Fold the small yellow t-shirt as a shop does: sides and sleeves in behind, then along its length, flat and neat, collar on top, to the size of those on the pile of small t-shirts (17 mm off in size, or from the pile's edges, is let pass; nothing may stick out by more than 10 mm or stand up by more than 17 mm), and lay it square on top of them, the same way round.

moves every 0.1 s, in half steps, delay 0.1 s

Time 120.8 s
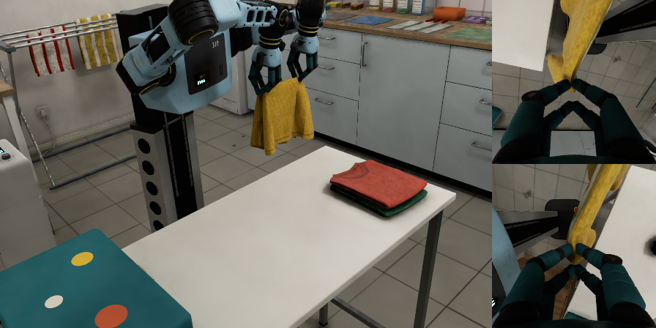C528 R506610578483598511583520448000t518492631i519508632m481506632r481497632e467545513 L536610607483598511417480553000t520505632i519489632m481494630r481503631e551578673

hold
hold
hold
hold
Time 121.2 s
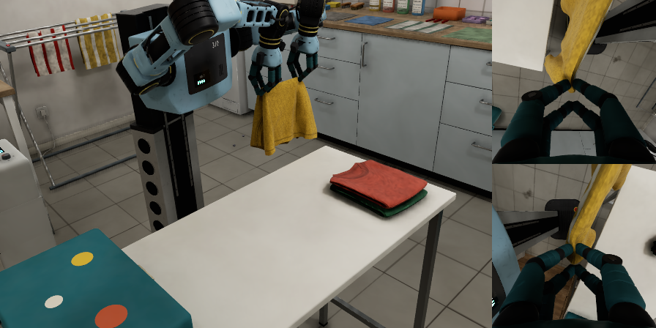C528 R506610578483598511583520448000t518492631i519508632m481506632r481497632e467545513 L536610607483598511417480553000t520505632i519489632m481494630r481503631e551578673

hold
hold
hold
hold
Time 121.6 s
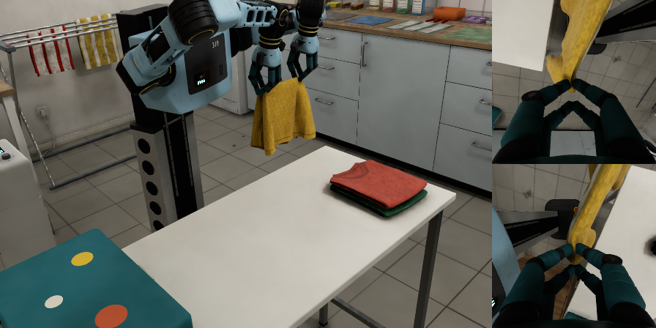C528 R506610578483598511583520448000t518492631i519508632m481506632r481497632e467545513 L536610607483598511417480553000t520505632i519489632m481494630r481503631e551578673

hold
hold
hold
hold
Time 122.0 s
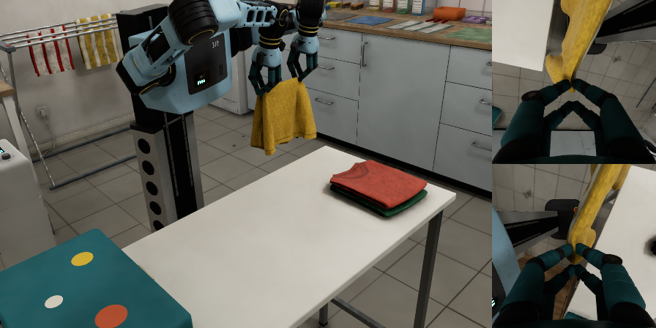C528 R506610578483598511583520448000t518492631i519508632m481506632r481497632e467545513 L536610607483598511417480553000t520505632i519489632m481494630r481503631e551578673

hold
hold
hold
hold
